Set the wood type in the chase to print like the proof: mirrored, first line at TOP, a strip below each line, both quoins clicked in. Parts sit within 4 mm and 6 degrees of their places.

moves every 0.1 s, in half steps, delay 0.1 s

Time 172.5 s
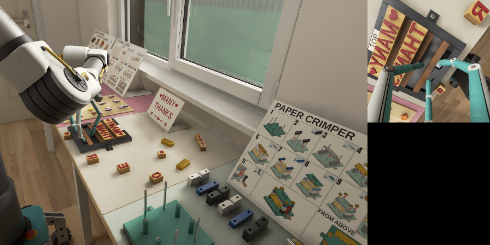C527 R417621447501600500420501441049t500480700i532518698m468518699e441547361

Rt500509500i493499501m508499501
Rt500505500i488497501m513497501
Ri486496500m514496500
Rt500499500i493498500m506498499
Rt500499500i503500500m496500499
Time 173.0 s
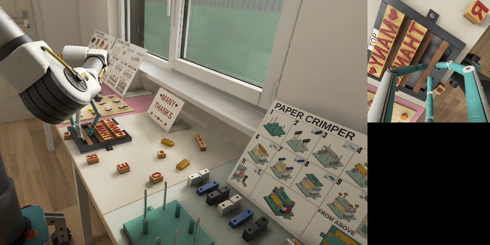C527 R417621447501600500420501441028t500486700i519515699m481515700e441547361

Ri510502499m490501498
Ri513502498m487502498
Ri506501500m495501500
Rt500501500i500500501m501500501
R497496500i496499501
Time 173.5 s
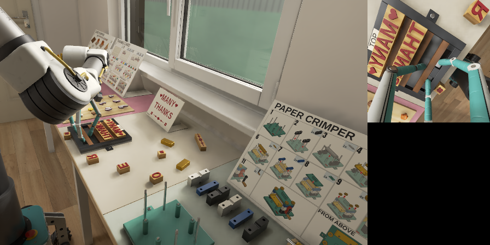C527 R417621447501600500420501441041t500486700i530516699m471516699e441547361

R497492500
R497486500
R497482500
R497470500
R494456501500502500500
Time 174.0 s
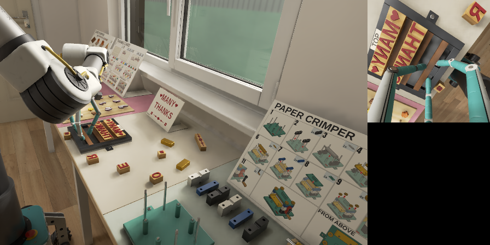C527 R417618447501600500420501441038t500487700i527515699m473515699e442546361

R482442502500508500500
R463442500500516500500e502498514
R434464502500526500500e500500524
R418494500499532502500e498502530
R431520500497528500500e494506523
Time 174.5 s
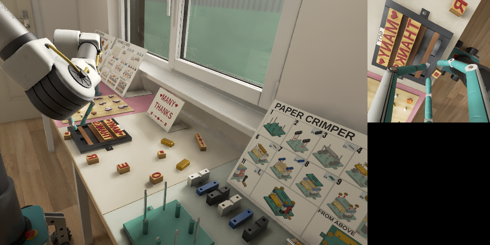C527 R408610447501600501412501452038t500487700i527515699m473515699e442546365

R458532500
R483526500
R493514500500502500500
R497502500
hold
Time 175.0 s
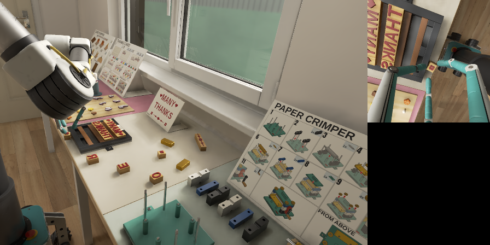C527 R403614447501600500409500459038t500487700i527515699m473515699e441547367

hold
Rt500522491i494497500m506497500
Rt500523491
Rt500522490
Rt500521488
Rt500520487
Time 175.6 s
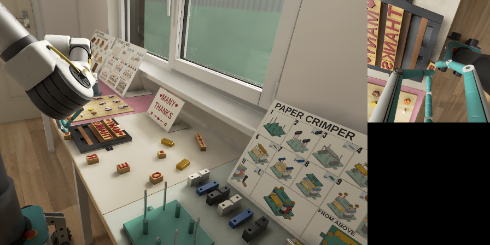C527 R403614447500600500409500459031t500517687i521512699m478512699e441547366

Rt500519486
Rt500518485
Rt500517484
Rt500516483
Rt500510488
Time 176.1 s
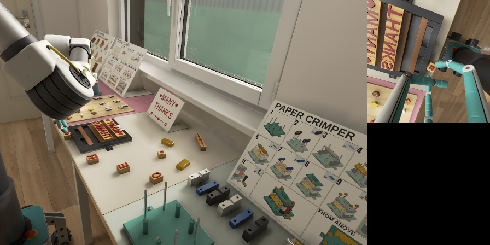C527 R403614447500600500409500459052t500548661i521512699m478512699e441547366

hold
hold
R497516500500498500500
R497532500
R497542500499498502500
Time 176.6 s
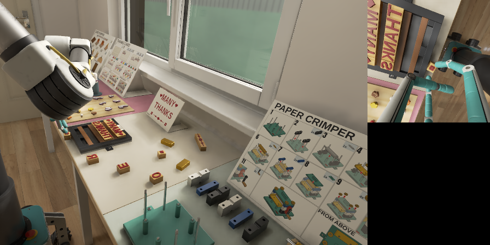C527 R403617447500600500409500458055t500553654i521512699m478512699e440547366

R497536500
R497522500
hold
hold
hold
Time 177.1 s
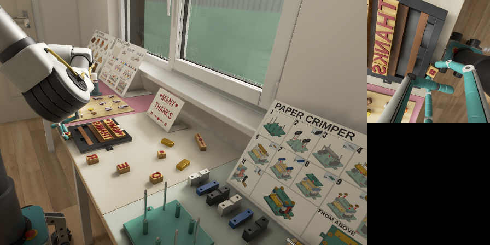C527 R403622447500600499409499458055t500553654i521512699m478512699e439548366

Ri496498501m504498501
hold
Ri497498500m504498500
hold
Ri498498499m503498499
Ri496498499m504498499
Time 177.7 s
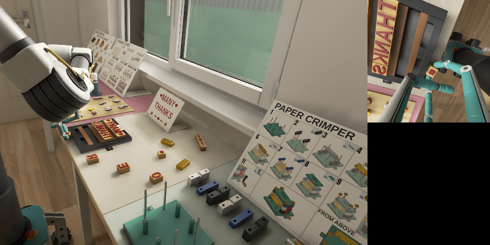C527 R403622447500600499409499458051t500553654i519510700m482510700e439548366

Ri495498499m505497499
Ri494499498m506497498
Ri493500498
Rm506498498
hold
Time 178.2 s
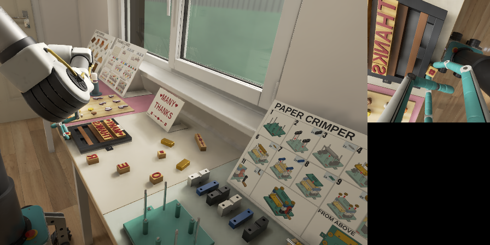C527 R402622447500600499409499458049t500553654i517510699m482510700e439548366

hold
R497478500
R501456498
R517438493
R542438483
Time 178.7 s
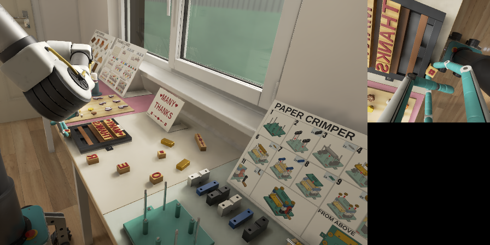C527 R403616446500600500409500458049t500553654i517510699m482509699e441547365

R575456471
R604478459500500500500
R621494452
R628498449500502500500
R628498449
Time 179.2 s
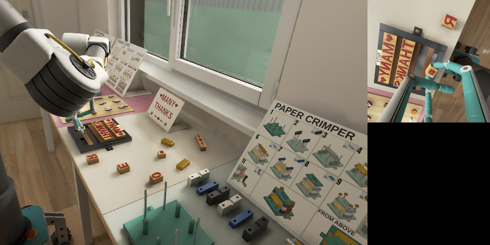C527 R426611438500600500409500458049t500553654i517510699m482509699e450537352

R625500450
R614512454
R597528461
R562542476
R529546487
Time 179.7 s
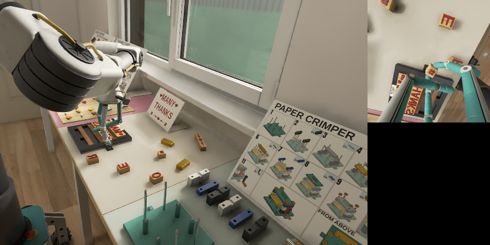C527 R450615428499600500409499459049t500553654i517510699m482509699e454529340

R507540497
R497532500
hold
R496508499
hold
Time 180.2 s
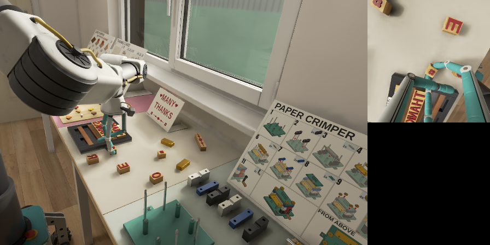C527 R451622428500600500409499459049t500553654i517510699m482509699e452531341

hold
hold
Ri505503500m493504500
Ri509505500m487507500
Ri512506500m487507499
Ri504502500m496503500
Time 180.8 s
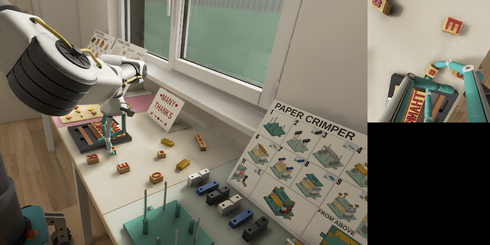C527 R451622427500600500409500459062t500553654i526515699m473514699e452531340

Ri498499500m501501501
Ri495497500m506498502
Ri496498500m511496501
Rm513494501
Rm512494499
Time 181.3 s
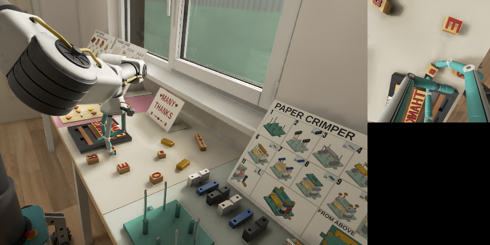C527 R451622428500600500409499459054t500553654i522513699m481511700e452531340

Rm499500499
Rm494503499
Rm488506499
Ri501500500m494503500
R499496502m498501500
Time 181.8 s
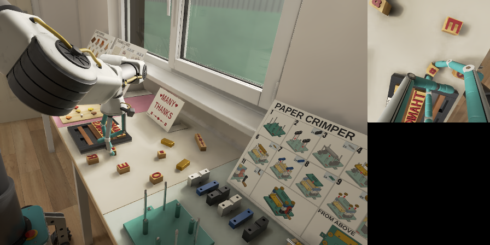C527 R451622427500600500409500459059t500553654i522513699m475514699e452531340

R499482502
R497464500
R488448496m501500500
R477446491
R472466487
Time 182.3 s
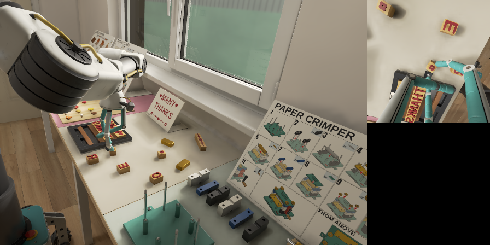C527 R449615427500600500409500459058t500553654i523513699m477514699e453529339

R472490487
R479504492
hold
hold
hold
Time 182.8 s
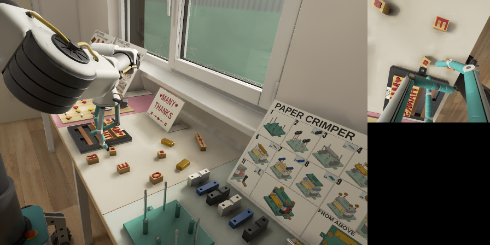C527 R446614425500600500409500459058t500553654i523513699m477514699e453529338

hold
Rt500484517i492496500m508495500
hold
Rt500483516
Rt500482515
Rt500481514
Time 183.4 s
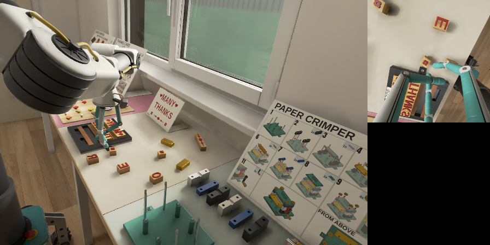C527 R446614425500600500409500459031t500531677i515509699m485509699e453529338

Rt500480513
Rt500479511
Rt500478510
Rt500479508
Rt500481505
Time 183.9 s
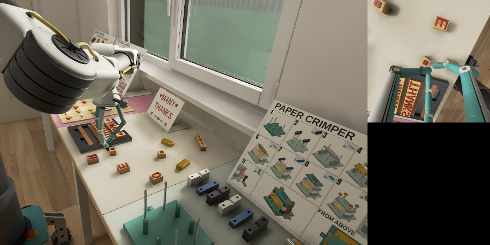C527 R446614425500600500409500459014t500495696i515509699m485509699e453529338

Rt500483503
Rt500484501
Rt500485501
R497500500501502498500t500489500
R500512497501510498500
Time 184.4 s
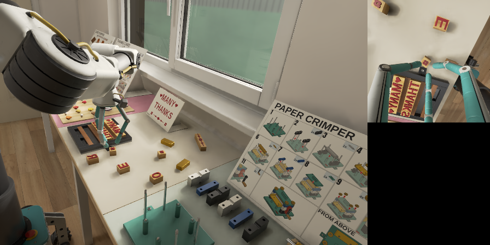C527 R446614425500600500409500459031t500469699i515509699m485509699e453529337

R502524497501516498500
R502530497498514499500
R500528500
R497518500
hold
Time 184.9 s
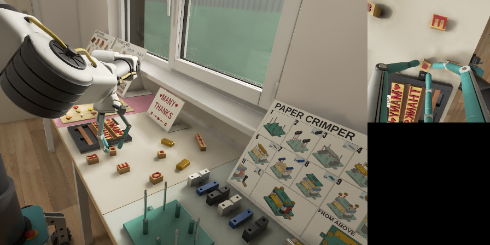C527 R446620425500600499406500466033t500467699i515509699m485509699e451531338

R497500500501500498500
hold
hold
Rt500509500i492495500m508496500
hold
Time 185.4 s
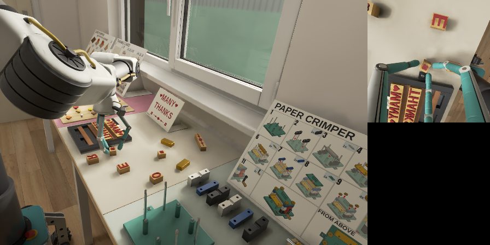C527 R446620425501600500406501466029t500469699i514508699m486508699e451531337

hold
Rt500503500i497498500m503497500
Rt500505500i496497499m503496500
Rt500507500i495496499m504495500
Rt500509499i495495498m504494499
Rt500510498i496494498m504493499
Rt500511497i497493497m503492497
hold
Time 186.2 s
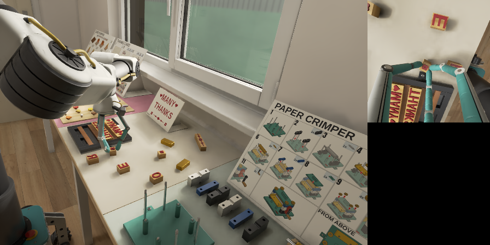C527 R446620425501600500406501466015t500475700i506505700m493505701e451531337

hold
hold
R497478500
R497456500500498500500
R496434502500484500500
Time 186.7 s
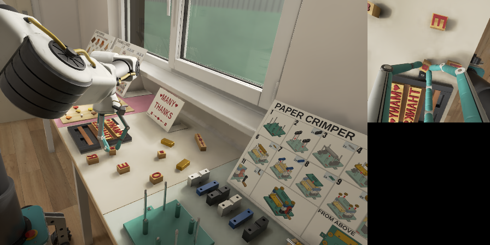C527 R446617425501600500406501466015t500475700i506505699m493505700e452530337

R492432504500464500500
R486450512500428500500
R482474514499398502500
R480492518499378502500
R480496518500372500500
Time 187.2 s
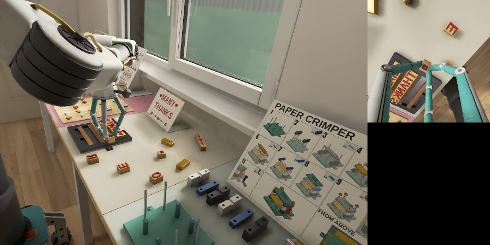C527 R444608427500600500439500421015t500475700i506505699m493505700e456525340

R479498519500370500500
R478498516500370500500
R480498518500370500500
R480498518500372500500
R480498518500372500500
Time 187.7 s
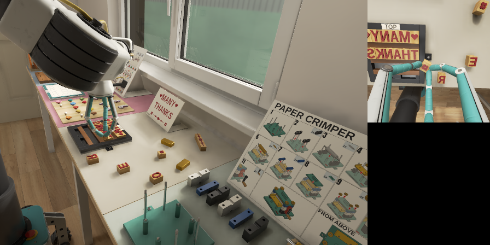C527 R440608431500600500534500406015t500475700i506505699m493505700e461521346

R478498516500370500500
R480498518502370501500
R480498518499370502500
R480498518499370502500
R479498519500372500500
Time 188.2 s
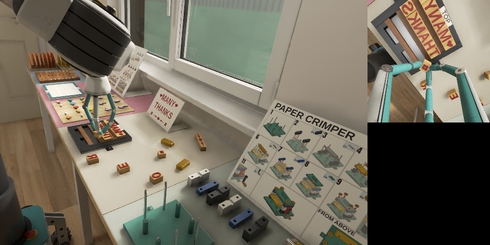C527 R436608435500600500597500477015t500475700i506505699m493505700e465517353

R480498518502376501500
R481498516500386500500
R485506511500408500500
R489512509500436500500
R492512504500464500500
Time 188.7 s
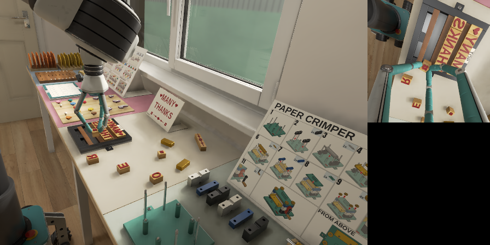C527 R433609438500600500585500553015t500475700i506505699m493505700e467513359

hold
hold
hold
R499512502497500500500
R499526502496500502500
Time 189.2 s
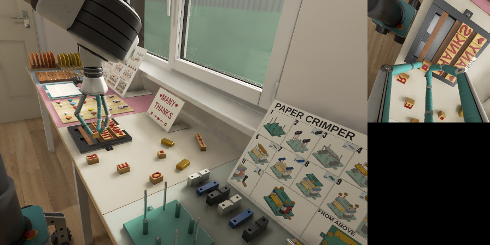C527 R432610438500600500581501559015t500475700i506505699m493505700e467513360

R499536502496500502500
R499534502
R500526500
R501518498
R501510498
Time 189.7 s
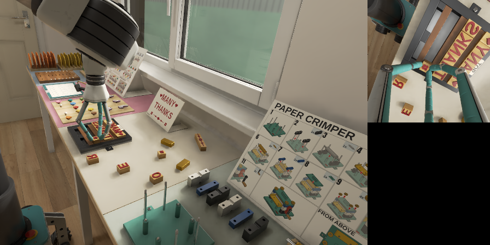C527 R433618438498600498581502559015t500475700i506505699m493505700e465516362

hold
hold
hold
Rt500489500i509505500m493504500
Rt500485500i510506499m489507500
Rt500485499i510506498m489507499
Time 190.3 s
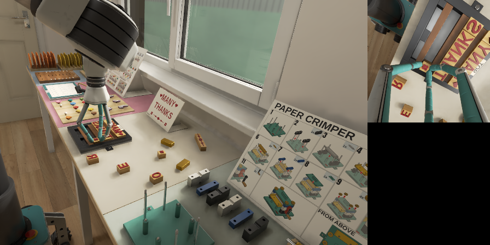C527 R433618438498600498581502559023t500470700i510506699m490506699e465517361

Rt500495499i505503500m494503500
Rt500503500i504503502m501499500
Rt500506501i501502504m504497501
Ri497501503
Rt500503500i495501503
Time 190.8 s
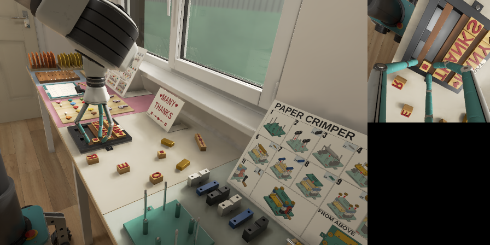C527 R433618438498600498581502559036t500464700i517509700m485509700e465517361

Ri494501501
Ri495502499
Ri497503497
Ri503504497
Ri508505497
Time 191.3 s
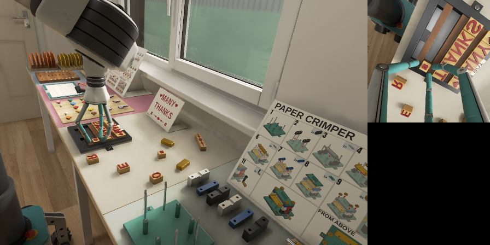C527 R433618438498600498581502559030t500466700i510509699m486508700e465517361

R497498500i511504498
R497490500i510503501
R497476500i506500504
R497466500i498497504
R497462500i491496502
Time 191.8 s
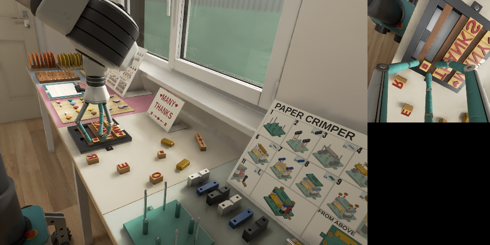C527 R433616438498600498581502559038t500466700i523512700m486508700e466515361

R497470500497500500500i492497500
Ri496499499m499500500
R497492500i500500499
hold
hold
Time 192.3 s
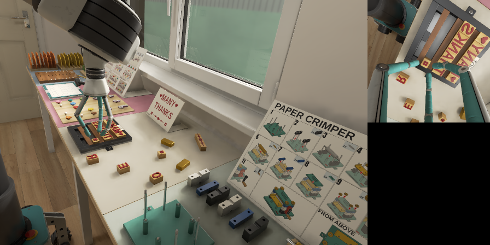C527 R433612438498600497581503559033t500466700i515509700m485508700e467514361

hold
R497496500
Re505500496
Re508506496
Re509516494
Re510522493
Re510524493
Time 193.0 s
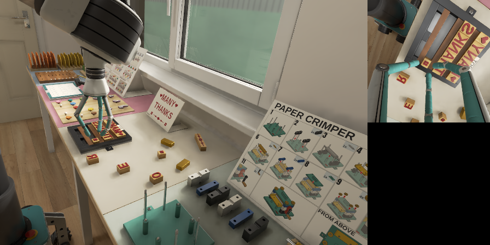C527 R433611438498600497581503559033t500466700i515509700m485508700e468516361

Re510526493
Re510526493
Re509524494
R497498500e509522494
Re506518495
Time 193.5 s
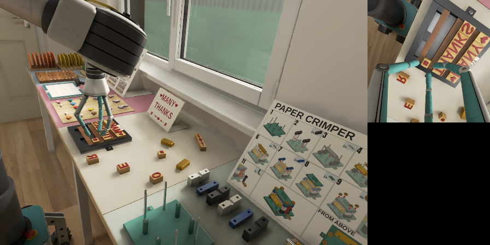C527 R433611438498600497581503559033t500466700i515509700m485508700e470522361

R497500500
R497500500e502506494
hold
hold
hold
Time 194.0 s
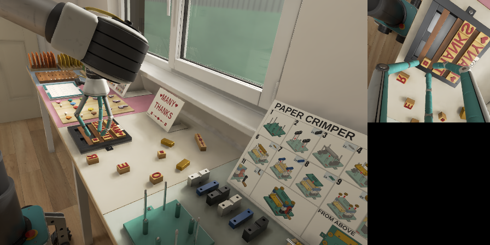C527 R433611438498600497581503559033t500466700i515509700m485508700e471523361

R519498504500504500500
R547498507501506498500
R585498512501512498500
R612500516501514498500
R630500518501518498500
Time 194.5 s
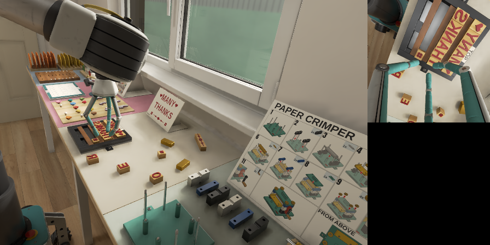C527 R446612440498600498584503554033t500466700i515509700m485508700e471521358

R639500519501518498500
R641498520501518498500
R641498520501518498500
R641498520501518498500
R641498520502520497500
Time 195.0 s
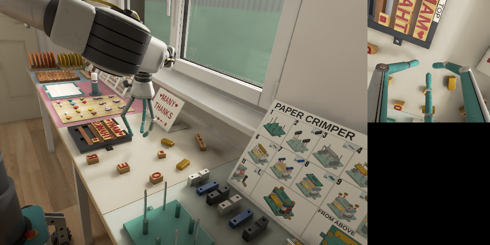C527 R477612444498600498591503542033t500466700i515509700m485508700e472519359

R641498520502520497500
R641498520502520497500
R641498520502518497500
R639498519501518496500
R635498518501518496500
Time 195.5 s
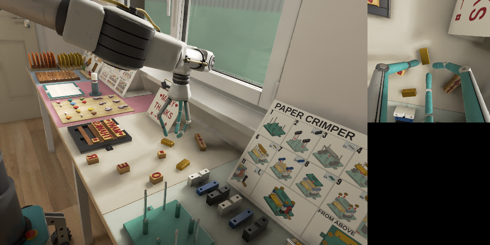C527 R509612449498600499596502528033t500466700i515509700m485508700e472518371

R626498520501516496500
R598506514501512496500
R566510511501508496500
R534508505501506496500
hold
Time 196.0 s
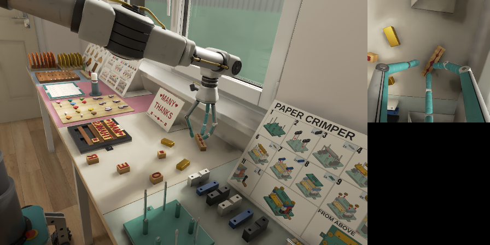C527 R530614452499600500598501519033t500466700i515509700m485508700e469518390

hold
hold
hold
hold
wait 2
R494494498
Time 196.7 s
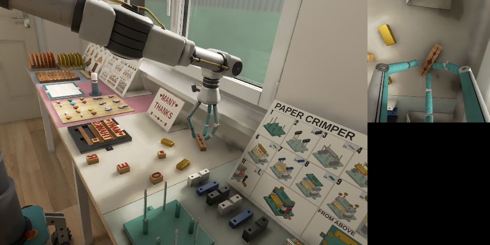C527 R531614452500600500598500518033t500466700i515509700m485508700e469518390

hold
hold
R494496501
hold
hold
Rt500509500i513508500m488507500
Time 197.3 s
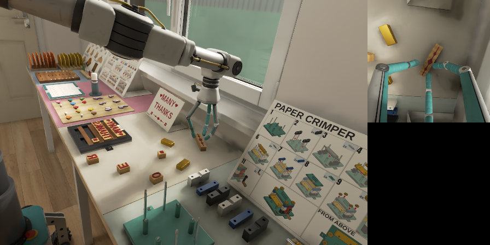C527 R531614452500600500598500518033t500466700i515509700m485508700e470518389

hold
Ri511506500m488507500
Ri504502500
hold
hold
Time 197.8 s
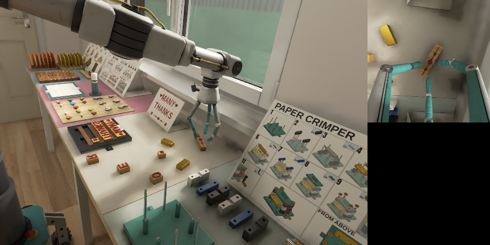C527 R530614452500600500598500518048t500475700i528517700m471517700e470518389

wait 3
R497510500500498500500
R498522499
R497530500
R498526499
R496516499
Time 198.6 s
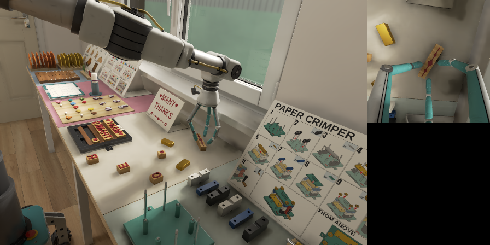C527 R531618452500600500598500519048t500475700i529517700m471517700e468520393

hold
hold
hold
Rt500510500i493496500m508495500
hold
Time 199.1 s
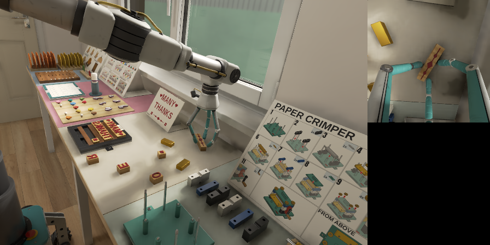C527 R531620452500600500598500519048t500475700i528516700m471517700e468520393

hold
Rt500505499i496497500m505497499
Rt500507498i495495499m506496498
Rt500509497i494494499m507494497
Rt500511496i494493498m506493497
Rt500512495i494492497m504492497
